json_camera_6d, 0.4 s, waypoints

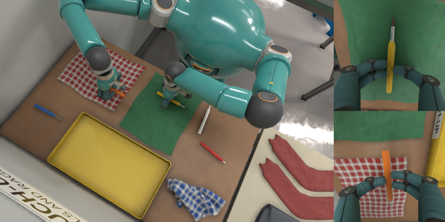R -220 -82 848, -7 31 95, -49 82 -31, 9, tips 0 -15 129, 12 11 130, -12 12 130. L 12 -51 919, -7 33 94, -49 81 -32, 9, tips 0 15 129, 12 -12 130, -12 -12 130. Base. Camera 1669, 7 -32 -95
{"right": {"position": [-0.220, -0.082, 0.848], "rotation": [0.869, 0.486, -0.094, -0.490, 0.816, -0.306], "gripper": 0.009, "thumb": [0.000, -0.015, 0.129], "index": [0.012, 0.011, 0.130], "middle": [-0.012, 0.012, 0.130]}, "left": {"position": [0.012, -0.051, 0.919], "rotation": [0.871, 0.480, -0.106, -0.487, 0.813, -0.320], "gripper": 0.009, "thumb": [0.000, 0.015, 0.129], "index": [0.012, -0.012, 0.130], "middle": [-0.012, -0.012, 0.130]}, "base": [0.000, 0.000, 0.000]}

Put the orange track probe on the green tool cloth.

{"right": {"position": [-0.209, -0.082, 0.849], "rotation": [0.869, 0.485, -0.097, -0.490, 0.817, -0.305], "gripper": 0.000, "thumb": [0.000, -0.012, 0.128], "index": [0.012, 0.008, 0.129], "middle": [-0.012, 0.009, 0.129]}, "left": {"position": [0.010, -0.046, 0.932], "rotation": [0.870, 0.482, -0.103, -0.487, 0.812, -0.320], "gripper": 0.000, "thumb": [0.000, 0.012, 0.128], "index": [0.012, -0.009, 0.129], "middle": [-0.012, -0.009, 0.129]}, "base": [0.000, 0.000, 0.000]}
